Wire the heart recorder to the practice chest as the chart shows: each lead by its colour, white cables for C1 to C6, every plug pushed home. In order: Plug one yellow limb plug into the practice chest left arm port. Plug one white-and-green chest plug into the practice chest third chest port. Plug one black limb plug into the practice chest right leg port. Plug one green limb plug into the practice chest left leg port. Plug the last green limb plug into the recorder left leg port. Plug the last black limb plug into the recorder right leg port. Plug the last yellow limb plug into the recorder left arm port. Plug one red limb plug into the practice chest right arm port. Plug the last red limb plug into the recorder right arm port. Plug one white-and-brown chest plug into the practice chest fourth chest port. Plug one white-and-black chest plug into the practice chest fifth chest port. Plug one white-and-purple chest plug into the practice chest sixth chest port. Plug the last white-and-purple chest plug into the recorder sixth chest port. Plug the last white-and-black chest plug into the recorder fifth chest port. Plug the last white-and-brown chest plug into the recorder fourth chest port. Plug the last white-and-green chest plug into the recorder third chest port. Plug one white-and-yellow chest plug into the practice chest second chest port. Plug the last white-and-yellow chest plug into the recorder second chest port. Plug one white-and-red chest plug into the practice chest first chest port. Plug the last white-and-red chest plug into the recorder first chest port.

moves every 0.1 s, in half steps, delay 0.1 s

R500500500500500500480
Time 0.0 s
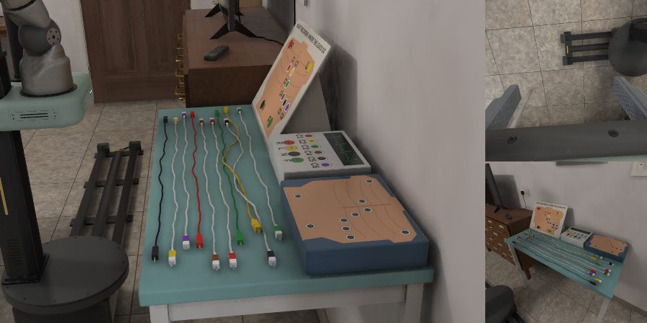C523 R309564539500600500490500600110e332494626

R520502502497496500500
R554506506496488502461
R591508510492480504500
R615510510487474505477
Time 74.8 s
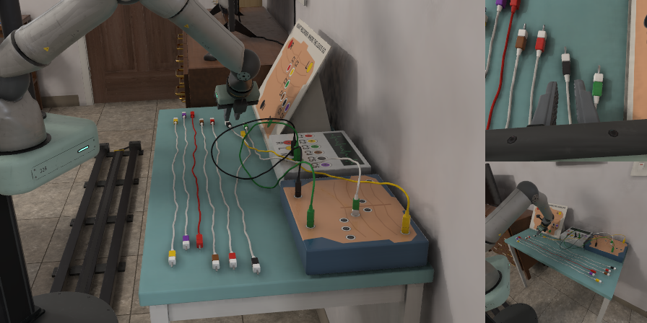C523 R489632636482578559596500529019e439530564

hold
R497504518
R492510536
R487516542
R489518536e510514514
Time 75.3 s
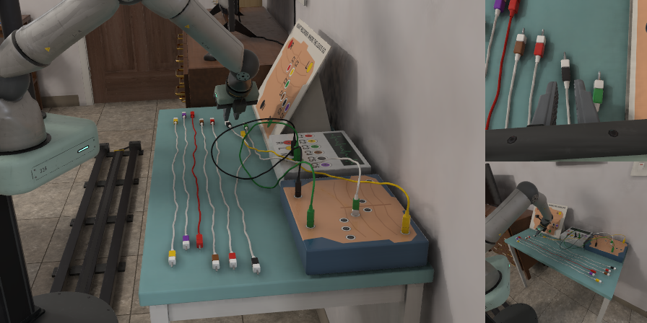C523 R487634642482578559596500529019e440531567

R493522527e511516508
R498524513
R498520506
R500514503
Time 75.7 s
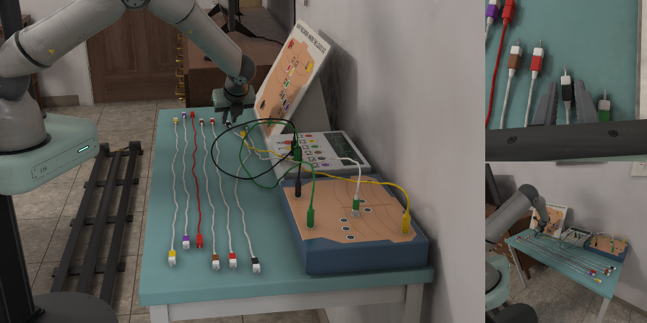C523 R486639646482578559596500529019e442534569

R499508502
hold
hold
hold
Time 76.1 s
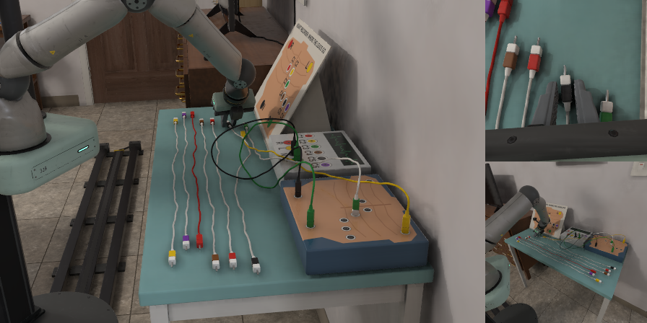C523 R486640646482578559596500529019e443535569

R500500500499500502481
hold
hold
hold
R498492499
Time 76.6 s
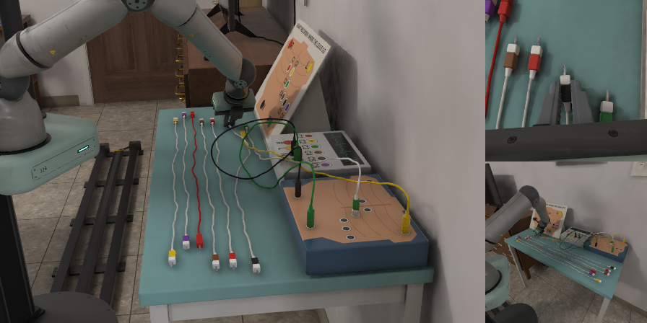C523 R486640646481579559596501529011e443535569

R496478499500496500500
R481472499501488498500
R460478501500476500500
R443488501500468500500
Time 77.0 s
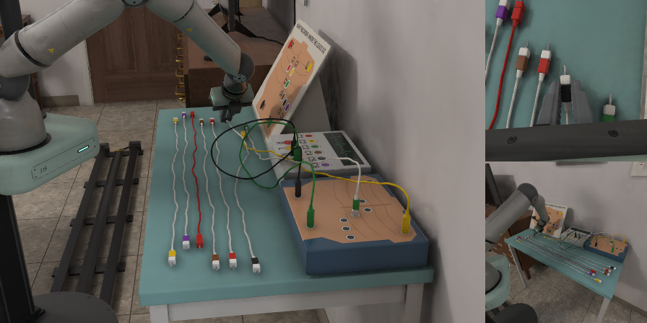C523 R482635646476579557592500538011e441532569

R436496501500464500500
R444498500502468501500
R456500501500476503500
R471500499499484502500
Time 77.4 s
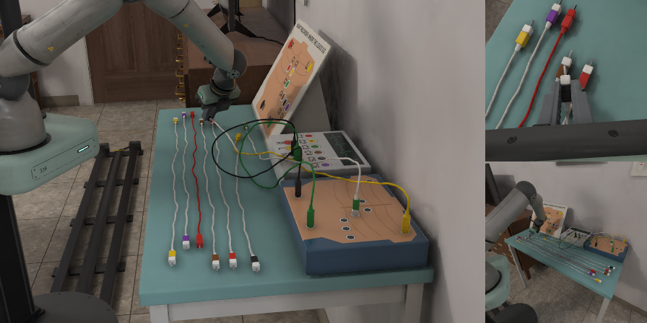C523 R469634646463578550580500560011e440530570

hold
hold
hold
hold
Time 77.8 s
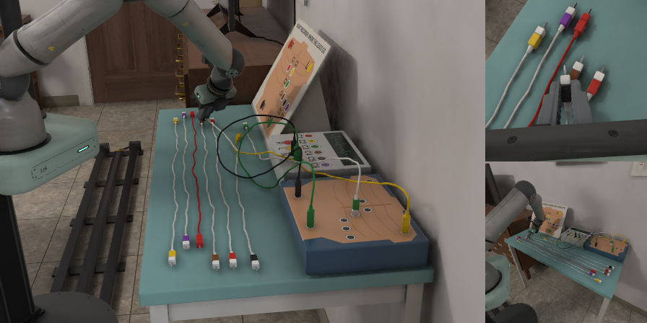C523 R468634646462578549579500561011e440530571

hold
hold
hold
hold
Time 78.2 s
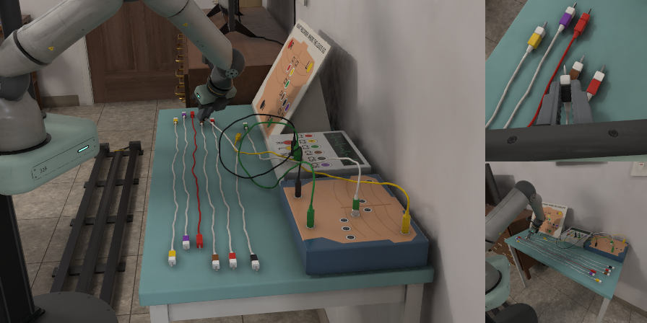C523 R468634646462578549579500561011e440530571

hold
R517488504500510500500
R537472509500522500500
R557462513501534498500
R575462516501542498500
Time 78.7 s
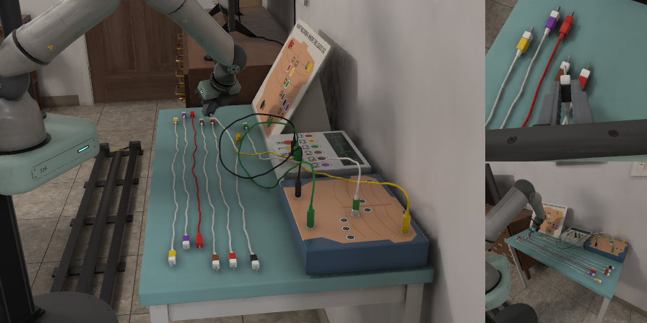C523 R476629648470578554588500548011e438528571

R586472509500546500500
R591488506500548500500
R591504503501546498500e511516505
R581518503500538497500e517526507
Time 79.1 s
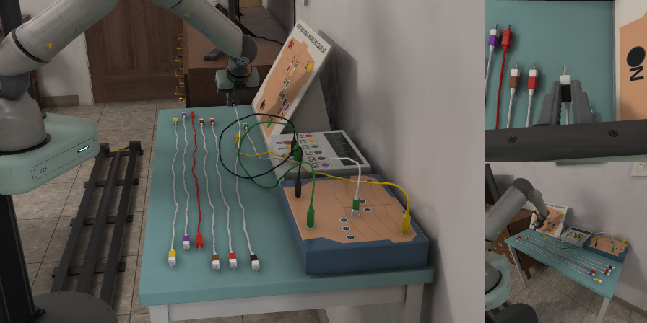C523 R495626650491578561599500515011e439529572

R548538505
R508552506500494500500
R474542502500474500500
R452522498500464500500
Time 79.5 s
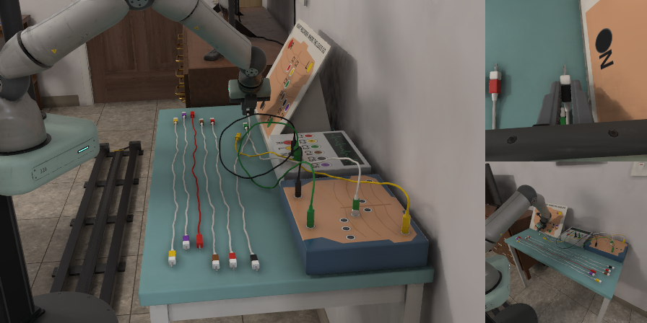C523 R497635651488579561598500519011e443536573

R451516497500466500500
R465520497500472500500
R480518498500482500500
R490514500500492500500
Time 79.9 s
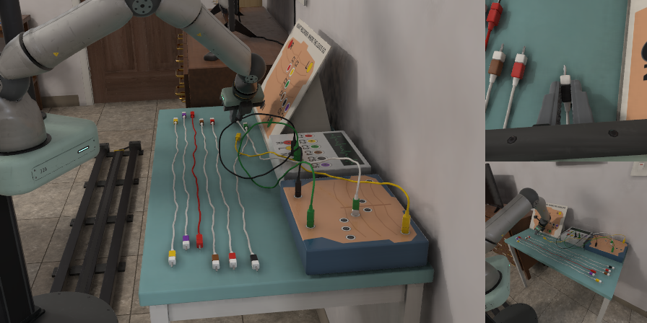C523 R491639650478578558593500536011e445539573

R497508500
hold
hold
R502500501500500500510
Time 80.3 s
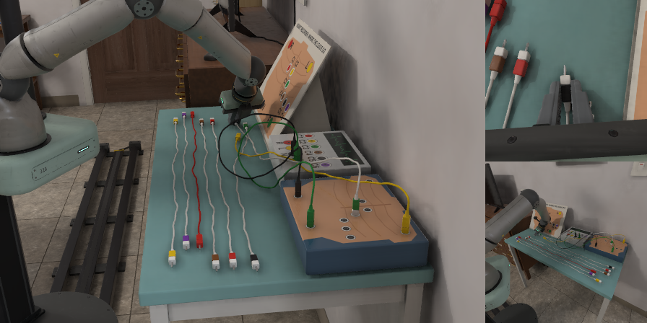C523 R490640650478578558593500537011e445539573

R500500500500500500508
hold
R500500500
R502498501
R501484498
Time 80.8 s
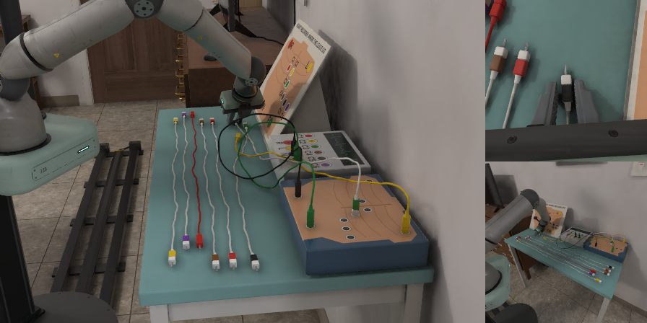C523 R490640650478578558593500537019e445539573

R501470491
R501458474502508501500
R502456452506518502500
R502466428509528501500
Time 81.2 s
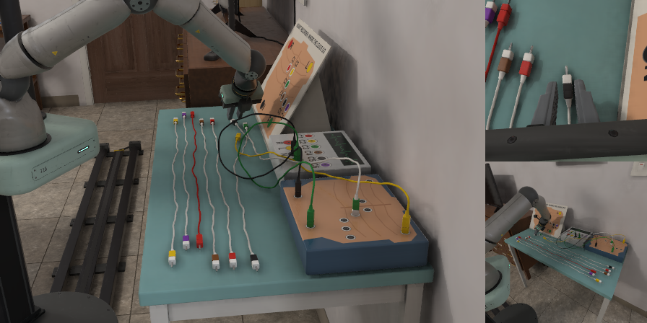C523 R491632646480578560595500532019e441533568

R503482412512536501500
R504494407512536501500
R503502409510532502500
R504508415509528501500e470502420
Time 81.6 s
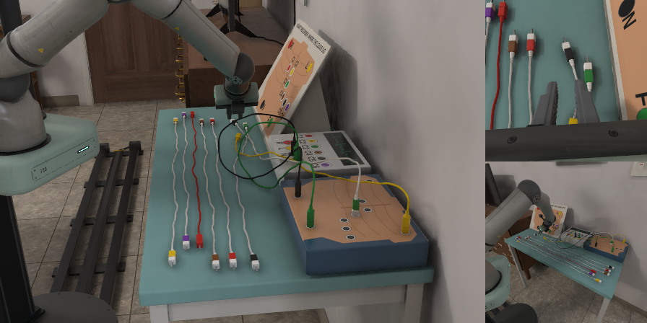C523 R492629627496572569600499507019e433528550

R503510419507526500500
R502510435506520502500
R501508457504514501500
R501506478502508501500
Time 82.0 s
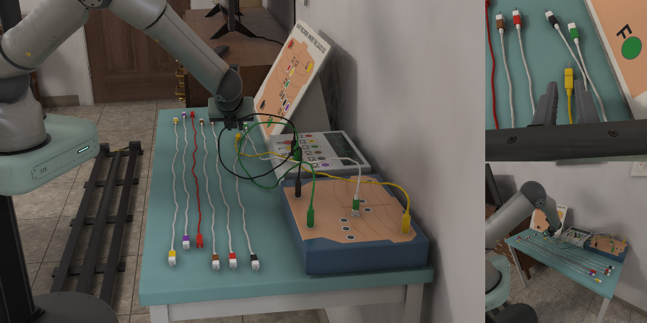C523 R492631610509569572599500488019e428529537

R500502493
hold
hold
R502504518
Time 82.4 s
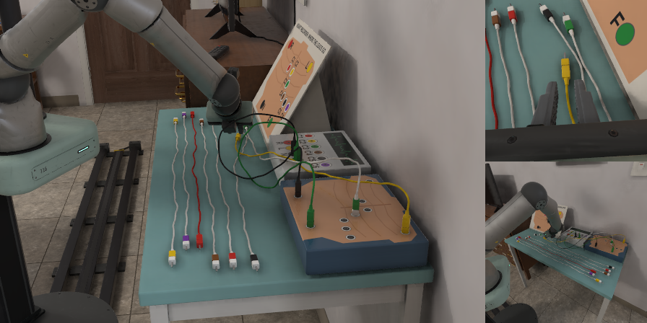C523 R492631609509569572599500487019e428529537

R505510535
R506516543
R506520541
R503522527
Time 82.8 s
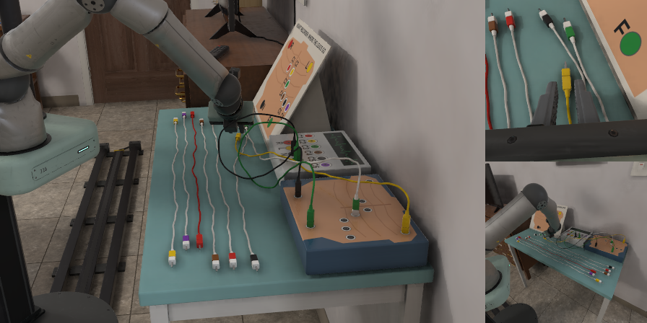C523 R493635618509569572599500487019e432532541

R501522513
R501520506
R500516503
R500508500
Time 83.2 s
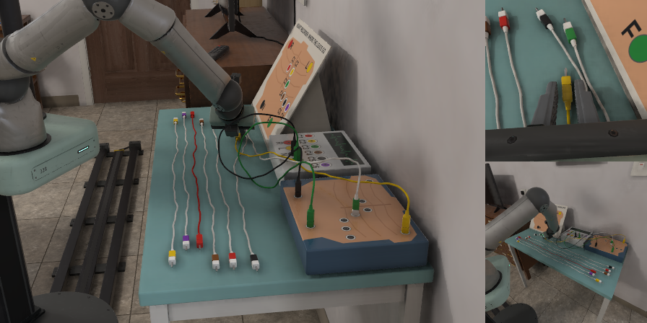C523 R494639620509569572599500487019e435535541

R500502500501500498500
hold
hold
R500498500500500500481
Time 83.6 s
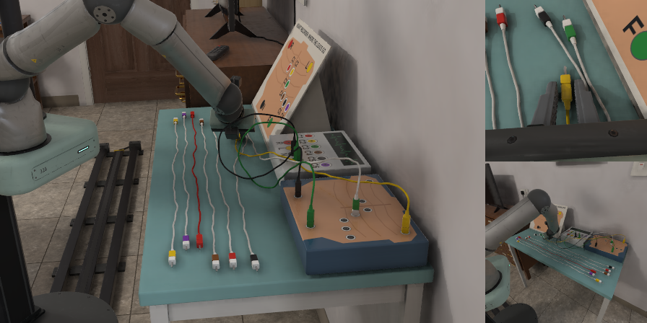C523 R494639620510568573599500487019e435536540

hold
R500500500
hold
R500498500
R500484500
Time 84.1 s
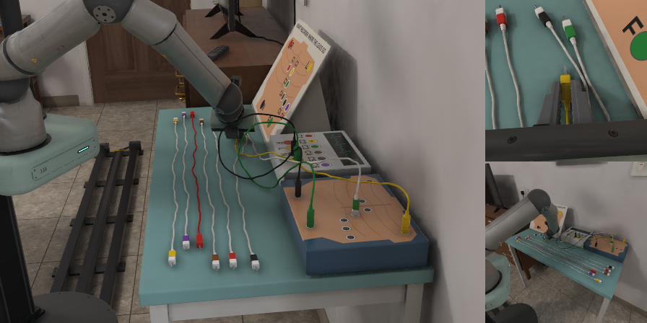C523 R494639620510568573599500487011e435536540

R501462498497498500500
R506430492487492494500
R510402485476486488500
R514388476467480484500
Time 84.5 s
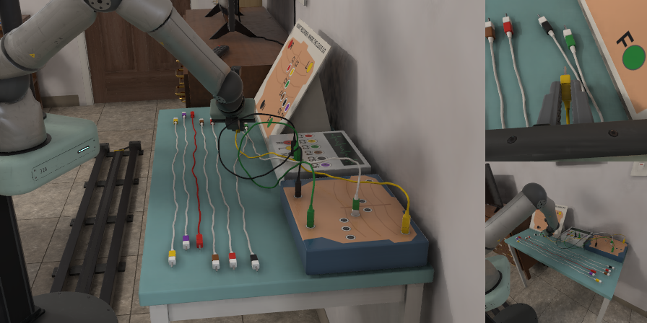C523 R495628618509572568599495491011e428522548

R521390466461476482500
R532406447452470478500
R542426429445466474500e468460553
R549450417442466474500
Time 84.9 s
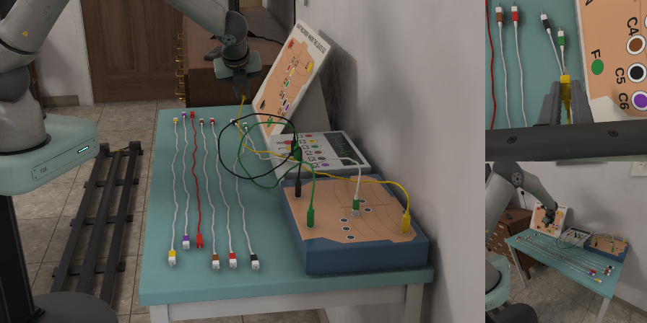C523 R500605609511589544597480515011e417508563

R549470410441466473500
R548480411439464472500
R547482413440464470500
R545482415442464471500
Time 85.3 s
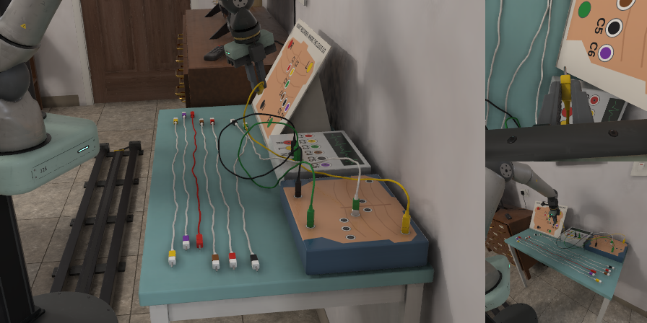C523 R512598588527596503581476554011e415505570

R545486415441464473500
R544492413439464472500
R542502417442466471500
R532532437457474477500
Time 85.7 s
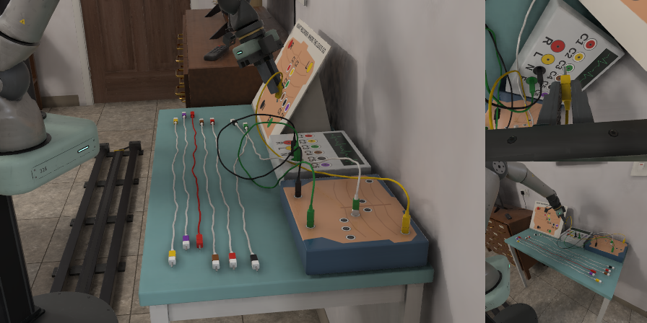C523 R522596569550582473559491581011e414504577

R521564463472482485500
R510576482483488493500e536528543
R503574495491494496500e536532540
R501564498e531530539
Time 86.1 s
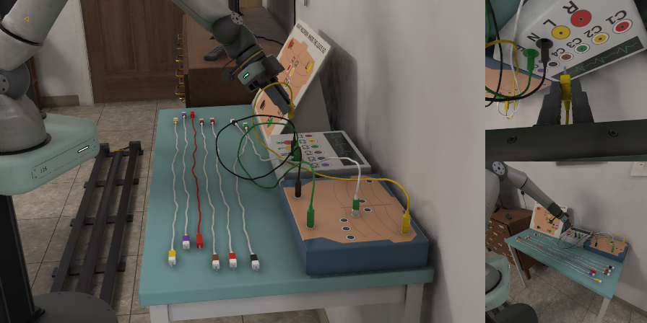C523 R525608564558574467550499586011e420509586

R500546503497498500500
R500524500
hold
R498502499
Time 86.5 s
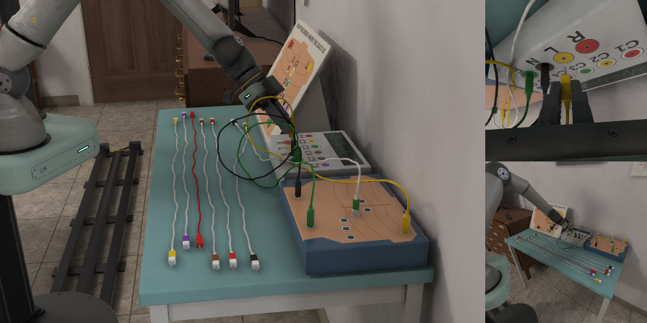C523 R525616564559573466550500587011e423513590

hold
hold
R500502500
R500504500
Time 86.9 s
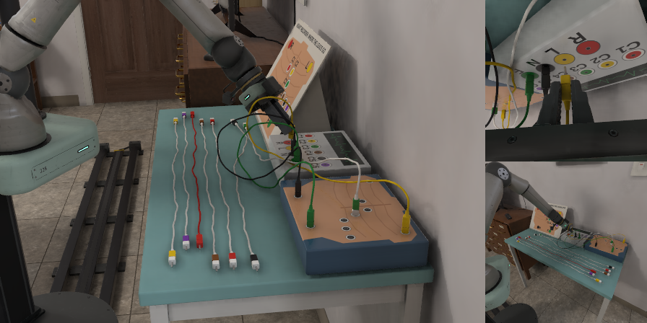C523 R525616564559574466550500587011e423513590

R500508500
R500510500
R500510500
R500510500
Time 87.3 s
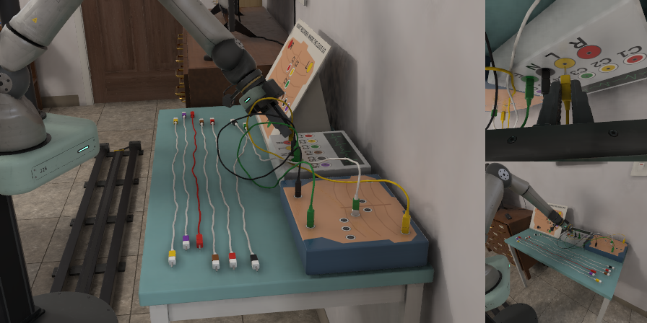C523 R525619564559574466550500587011e424514592

R500512500
R500512500
R500512500
R500514500500500500500
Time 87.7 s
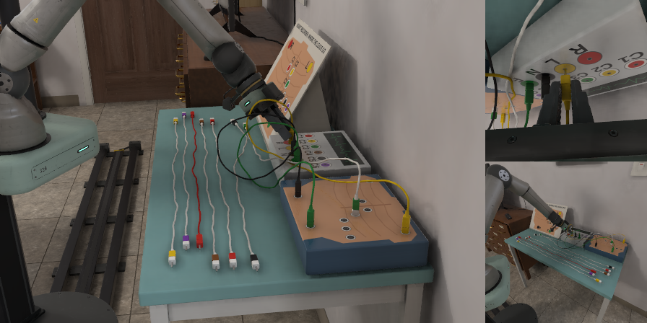C523 R525620564559573466550500587011e425515594

R500518500
R500516500
R500520500
R500524500
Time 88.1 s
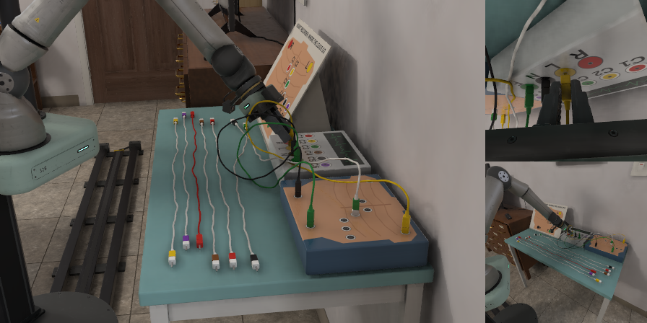C523 R525621564560573466550500587011e426516597

R500526500
R500500500500500500500
hold
R500502500502500501500
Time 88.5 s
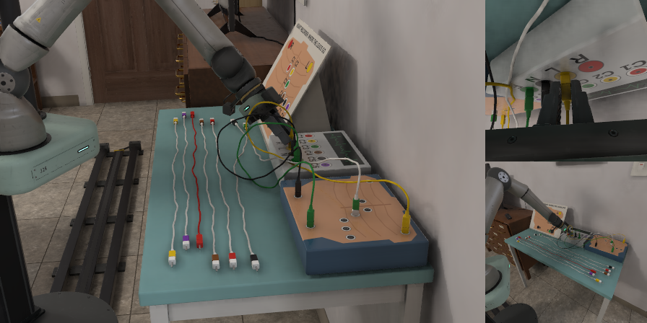C523 R525622564560573466550500587011e426517598

hold
hold
hold
R500502500500500500510
R500502500500500503508
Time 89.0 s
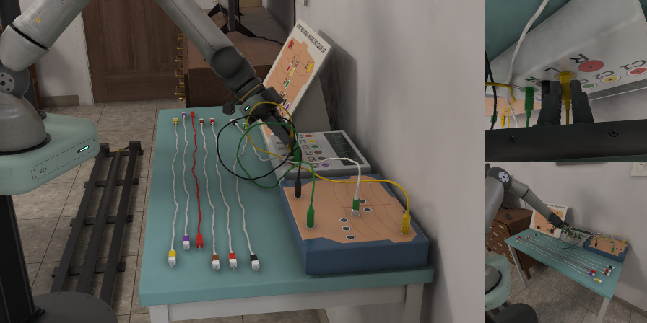C523 R525622564560573466550500587011e426517597

hold
R501498498500500500500
hold
R493490503
